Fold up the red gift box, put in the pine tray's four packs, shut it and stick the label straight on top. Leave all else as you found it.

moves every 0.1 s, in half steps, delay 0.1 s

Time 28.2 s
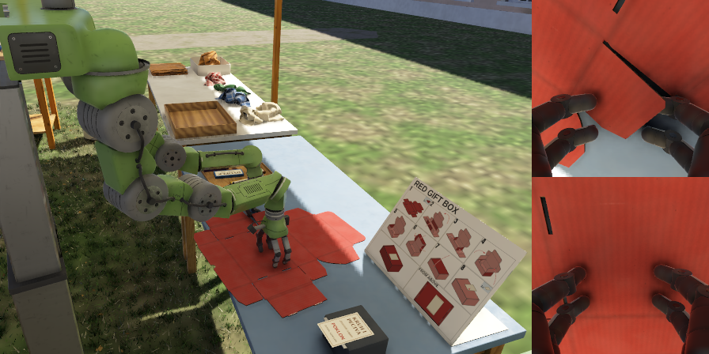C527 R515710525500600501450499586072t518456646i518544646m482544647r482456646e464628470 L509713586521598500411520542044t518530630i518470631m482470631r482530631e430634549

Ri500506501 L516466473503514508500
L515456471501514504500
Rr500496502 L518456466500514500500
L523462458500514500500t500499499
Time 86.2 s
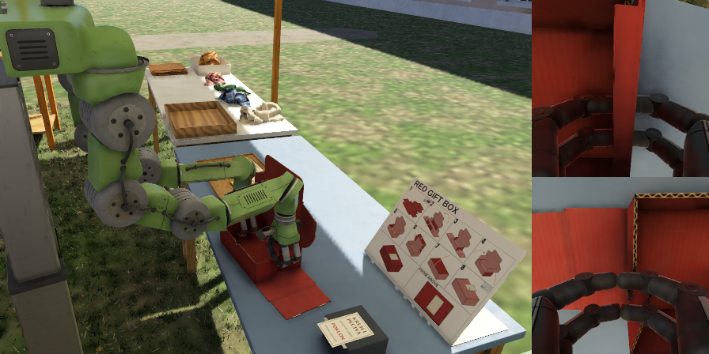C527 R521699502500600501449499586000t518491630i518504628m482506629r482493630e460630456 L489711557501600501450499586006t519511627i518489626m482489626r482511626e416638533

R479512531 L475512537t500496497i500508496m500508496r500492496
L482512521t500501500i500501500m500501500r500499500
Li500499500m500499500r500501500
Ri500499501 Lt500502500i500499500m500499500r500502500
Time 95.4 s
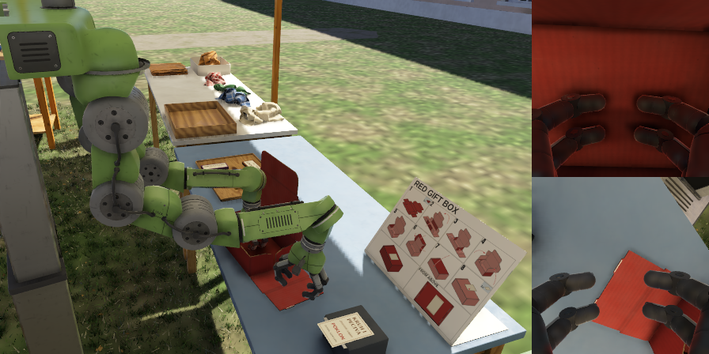C527 R529697469481598508412479542045t518469631i518530631m482530631r482470631e467630446 L497715544501600501449500586028t518523630i518478630m482477630r482523631e422637530

R500578500
R498548501 Lm500498502
hold
hold
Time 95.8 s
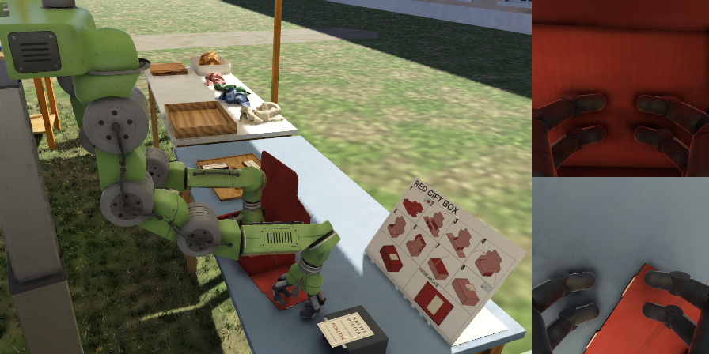C527 R529712469480598509412478542045t518469631i518530631m482530631r482470631e468635446 L497714544500600501449499586028t518523631i518478630m482477631r482523631e422637530

R501500502
R501500502500500500500
hold
R499500503 Li500494504
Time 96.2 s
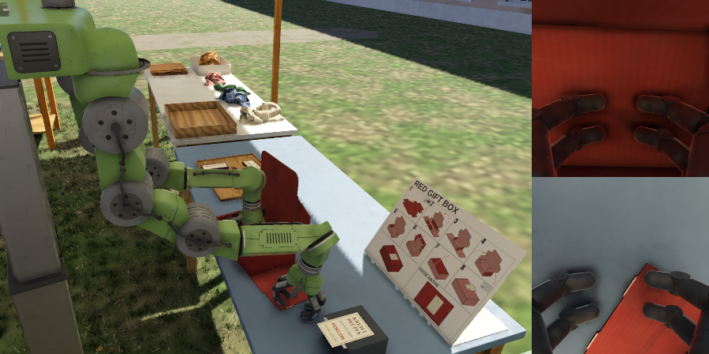C527 R529712469481598509412479542045t518469631i518530631m482530631r482470631e468635446 L497714544501600501449499586028t518522631i518478630m482477631r482523631e422637530

R495500510
R490502520502498499500
R492510518 Lt501502501
R495514510
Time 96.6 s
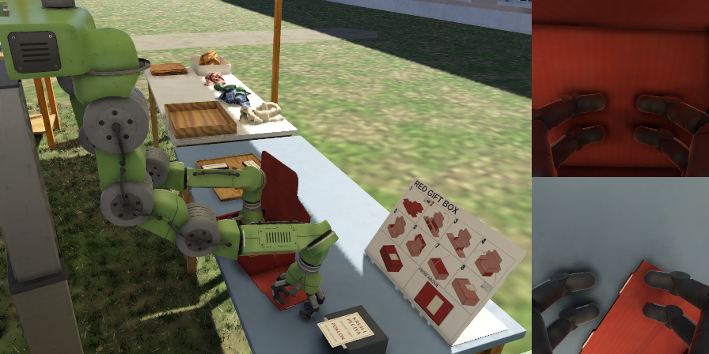C527 R529713471481598509411479541045t518469631i518530631m482530631r482470631e468635447 L497714544501600501449499586028t518522631i518478630m482477631r482523631e422637530

R494510508
R491508512 Lm500499501
R491508510r500499501
R492506507 Lt500501501
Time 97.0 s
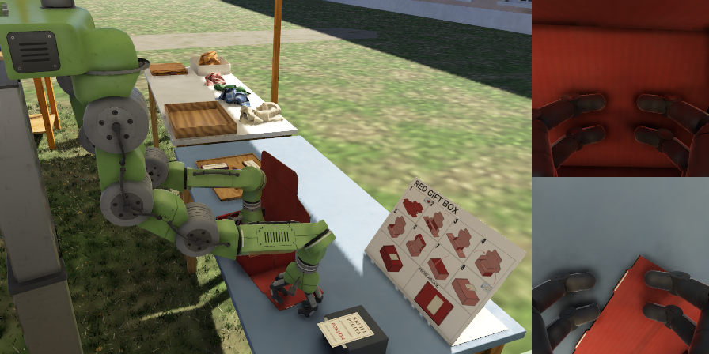C527 R528714473482598509411480541045t518470629i518530631m482530631r482470630e467635447 L497714544501600501449500586029t519523631i518478630m482477631r482523631e422637530

R493504505t500499502 Li500493504
R493504505r500498502
R495502504t500500502
R495500504 Lr500500499
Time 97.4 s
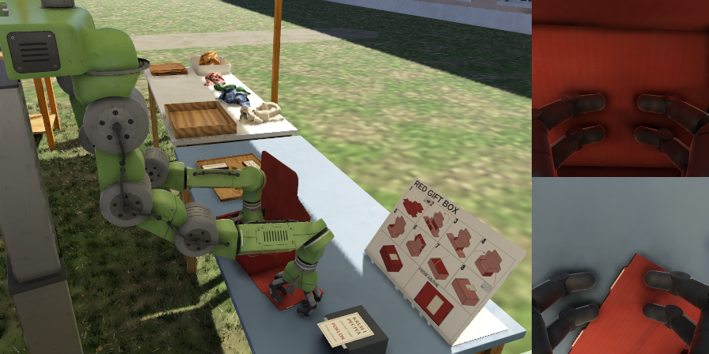C527 R528714474482598509411480541045t518469630i518530631m482530631r482469630e467635447 L497714544501600501449500586029t519523631i518478630m482477631r482523631e422637530

R495494504r500500501 Lr500500499
R497486503 Lr500500499
R496470506r500502500 Lt499500502r500500501
R493456511t500500499r500503499 Lr500500501
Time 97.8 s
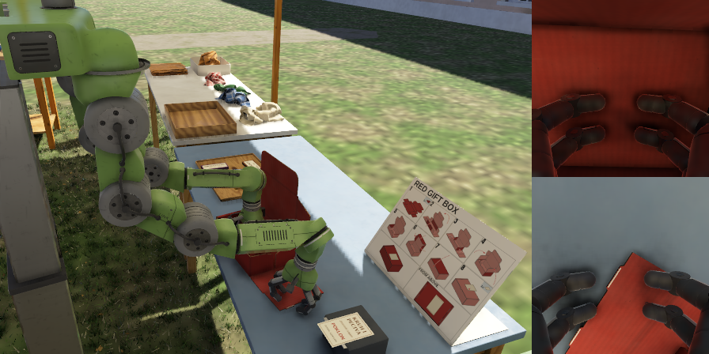C527 R527712474481598509411479541045t518469632i518530631m482530631r482467632e466635447 L497715544501600501449500586029t519523630i518478630m482477630r482523630e422637530

R487450522r500504499
R482446532r500506498 Li500492504m500500502
R475450543r500508498 Lt500501501
R477460542r500510497
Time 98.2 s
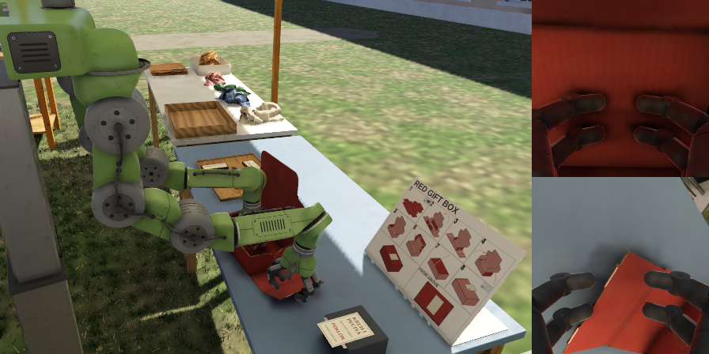C527 R525702477482598509412480542045t518469631i518530631m482530631r482463632e464633448 L497714544500600501449499586028t518522631i518478630m482477631r482523631e422637530

R498490505r500511498
R521524463
R532564446r500501500
R527590452r500497501
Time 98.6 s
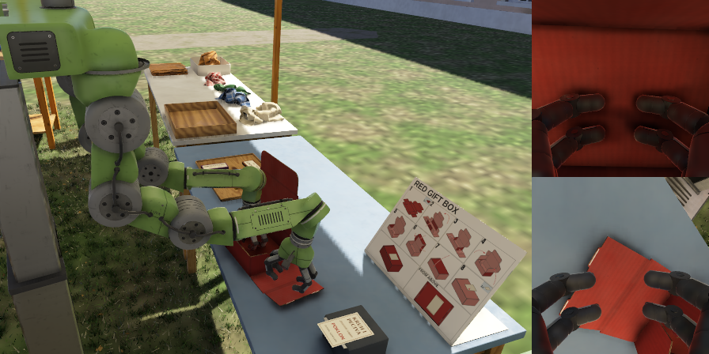C527 R525700478481598509411479541045t518469631i518530631m482530631r482473630e464632448 L497714544501600501449500586029t518522631i518477630m482477631r482522631e422637530

R515566471 Lm500500501
R505524490r500497501
hold
hold
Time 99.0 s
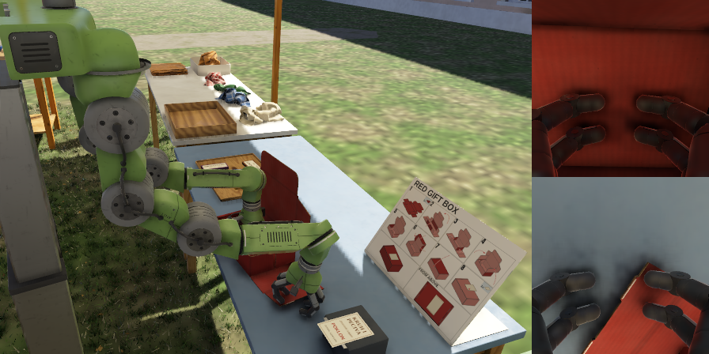C527 R529712471480598510411478541045t518469631i518530631m482530631r482470631e468634447 L497715544501600501449499586029t518522631i518477630m482477631r482522631e422637530

hold
Lt500502501
R498502505
R495508515497500499500 Li500493505
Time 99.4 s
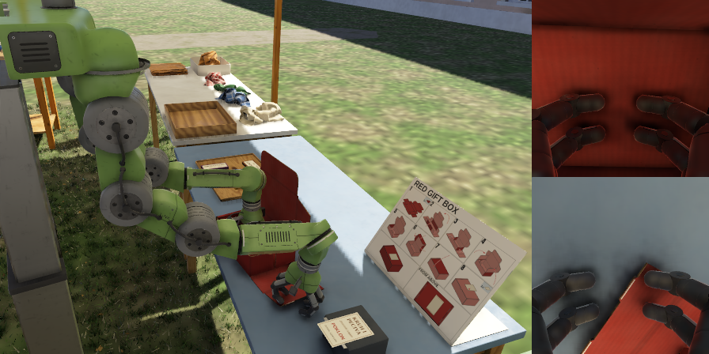C527 R529712471481598509411479541045t518469631i518530631m482530631r482470631e468635447 L497715544501600501449500586029t518522631i518477630m482477631r482522631e422637530

R489510523
R486504526
R483492525499500496500
R483478525496500489500
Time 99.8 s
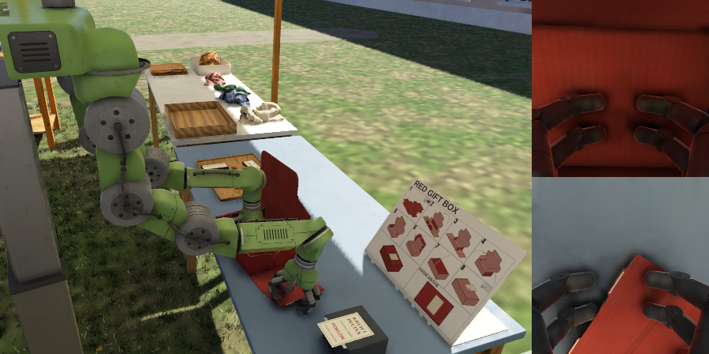C527 R527713476482598508411480542045t518469631i518530630m482530631r482468631e467635448 L497715544501600501449500586029t518523630i518478630m482478631r482523631e422637530

R486460520495500487500r500503499 Li500492505
R488442519i500501501 Lt501501501
R487430524
R482424532r500502499
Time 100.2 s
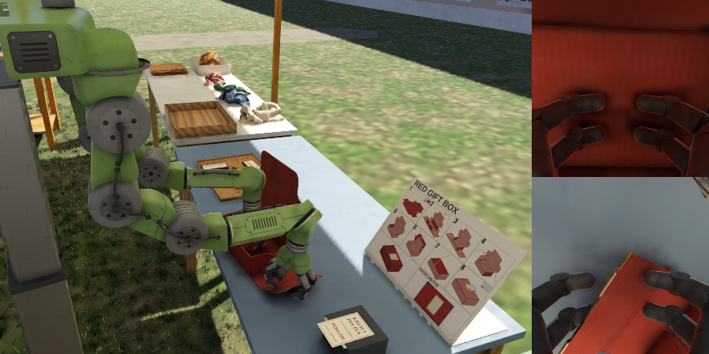C527 R524704480489599506410487542045t518469631i518531631m482530631r482469631e460635448 L497715544501600501449500586029t519523631i518478630m482478631r482523631e422637530

R475422543
R470426553
R463432564
R457442575 Lm500499501
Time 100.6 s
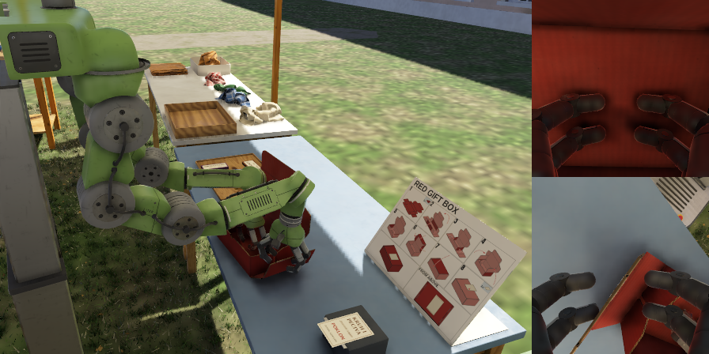C527 R519688489489599505410488542046t518469631i518531631m482530631r482469631e458630450 L497715544501600501449500586029t519523630i518478630m482478631r482523631e422637530

R450454586e497482527
R447468591e498486530
R468482558t500506500i500495500m500495500r500501500e501490521 Li500492505
R502494495r500500501e504496499
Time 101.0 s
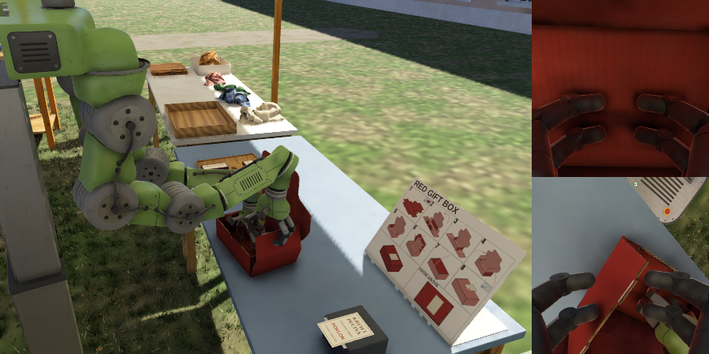C527 R509679507489599505410487542045t518469631i518531631m482530631r482470630e457626455 L497715544501600501449500586029t519523630i518477630m482477631r482522631e422637530

R539500444501506502500i500495500m500495500r500500501e511502483 Lt499501501i500492505
R564500418503516503500t500503500i500495500m500495500r500499500e520500478 Lt499501502
R577502413503530503500r500500499e531498478
R582506415501544504500r500499500e539496480
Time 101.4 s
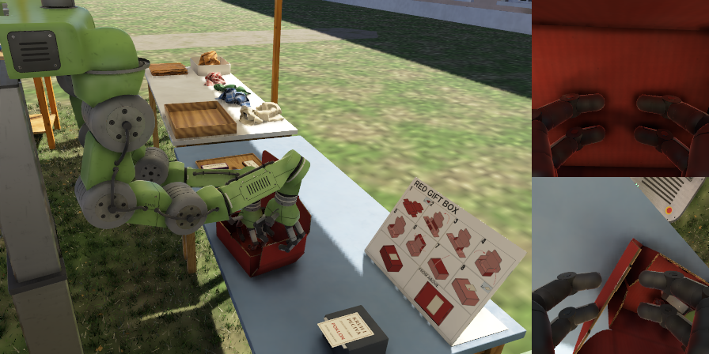C527 R518679495487599508414485549033t518476631i518525631m482524631r482469631e459625453 L497714544501600501449500586029t518522631i518477630m482477631r482522631e422637530

R581516416501552502500t500499500i500497499m500497499r500504499e539500480 Lt500501501e497504499
R576526416500554500500t500506497i500487494m500487494r500515495e536506476 Le497500499
R562536418500550500500t500500499i500499500m500501500r500502500
R547538428499540498500t500501500i500503501m500503501r500504501
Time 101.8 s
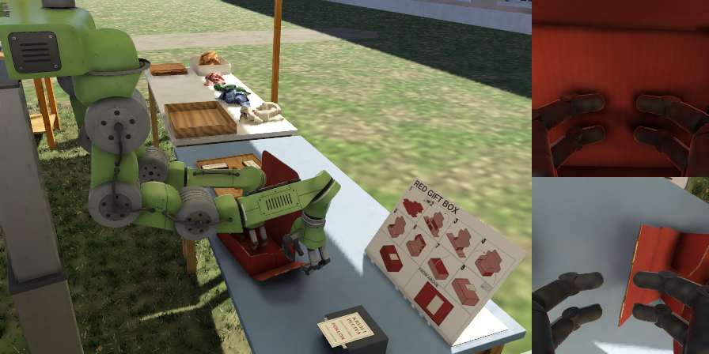C527 R534683478489598513438482576022t518479629i518517628m482517628r482476628e467625448 L497714544501600501449500586029t518522631i518477630m482477631r482522631e422637530

R529530449499528498500
R513514476r500502501 Lm500500501
hold
hold
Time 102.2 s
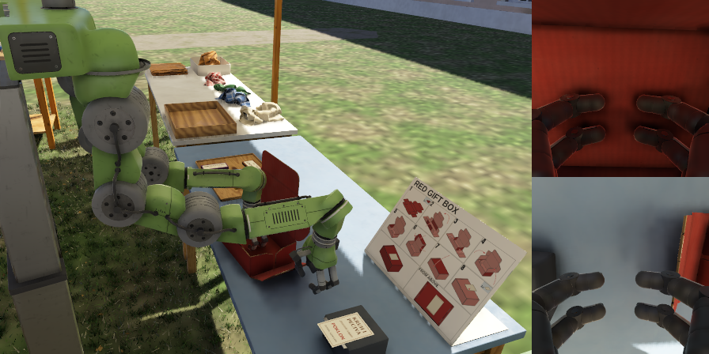C527 R540688469491598515451482585029t518478630i518522630m482522630r482477631e470627445 L497714544501600501449500586029t518523631i518477630m482477631r482522631e422637530

R499498503
hold
R500504500
R501534497
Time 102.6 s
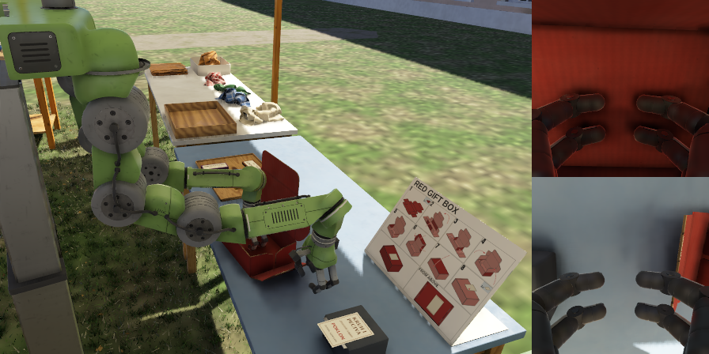C527 R540688469492599515451483585029t518478630i518523630m482522630r482477631e469627445 L497714544501600501449500586029t518523631i518477630m482477631r482522631e422637530

R502564495
R502580495
R501574497
R492546513 Li500492506
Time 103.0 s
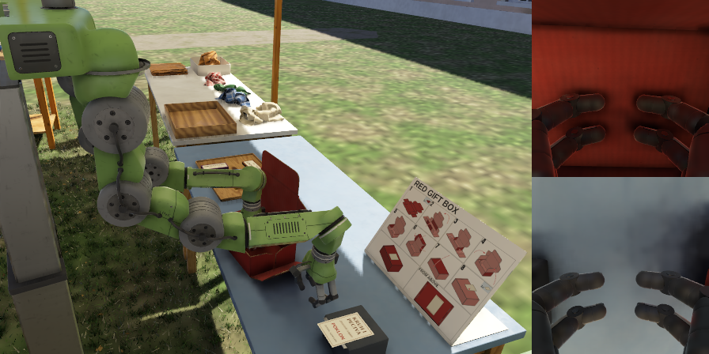C527 R540701468491598515451482585029t518478630i518523630m482522630r482477631e471630445 L497714544501600501449500586029t518523631i518477630m482477631r482522631e422637530

R479508535
R467472556505502502500 Lt500501500r500501500
R458450572511500507500
R446444593519500510500
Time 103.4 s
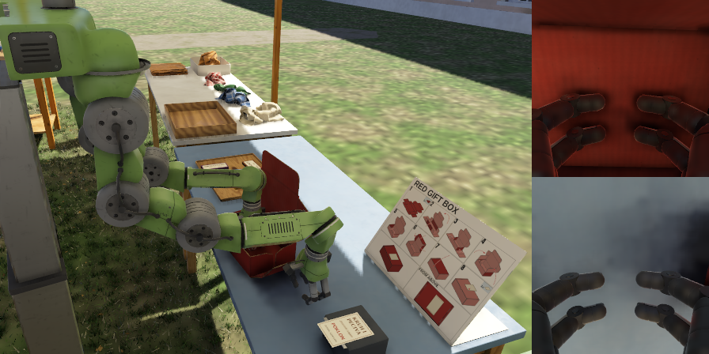C527 R536701476490598517452480585029t518478630i518523630m482522630r482477631e468631446 L497714544501600501449500586029t518523631i518478631m482478631r482523631e422637530

R435452610524500513500
R436470606517500511500
R444484594 Lt500500501r500499500
R455490577
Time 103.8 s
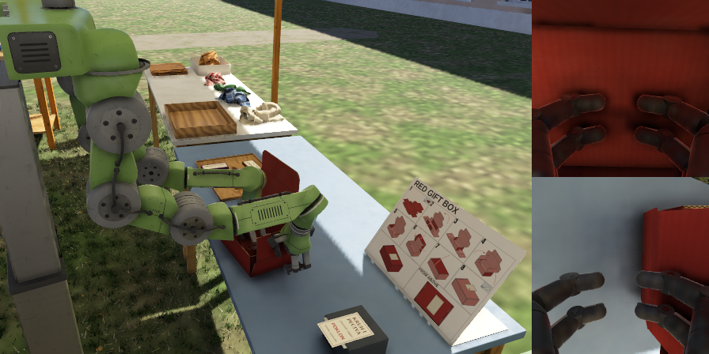C527 R523693498484595528453467582029t518478630i518523630m482522630r482477631e463629449 L497715544501600501449500586029t518523630i518478630m482478631r482523631e422637530

R463494564i500500501 Lt500499500i500491505
R471502549
R475512538
R481522530
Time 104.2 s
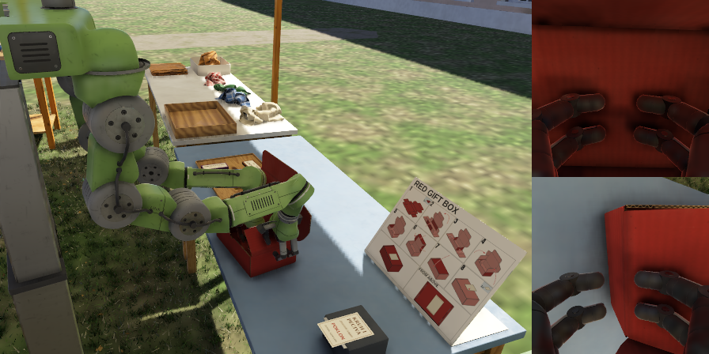C527 R516692510483594529453467582027t518478630i518521630m482522630r482477631e461629453 L497715544501600501449500586029t518522630i518478630m482478631r482522630e422636530

R485528524497500499500i500503501 Lr500501500
R490532514487500492500m500502502 Lm500499501
R494532506476500485500i500505503
R495536504468500482500i500505503m500503503
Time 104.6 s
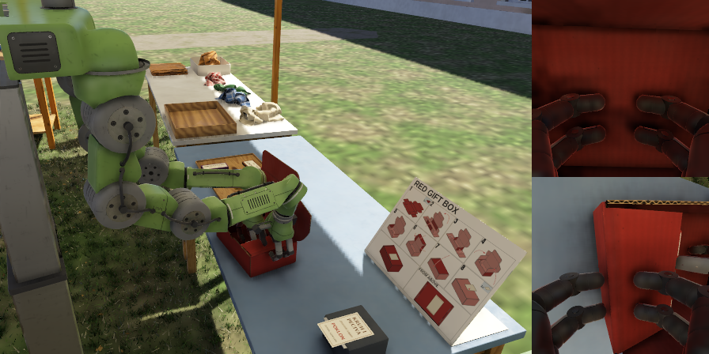C527 R514697514487596523452473584027t518478630i518521630m482521630r482477631e460630455 L497715544501600501449500586029t518522630i518477630m482478631r482523630e422637530

R496540501467500480500
R498542501472500482500i500501500 Li500491506
R499542498479500488500i500498499m500500501
R499538498t500500501 Lt500501501
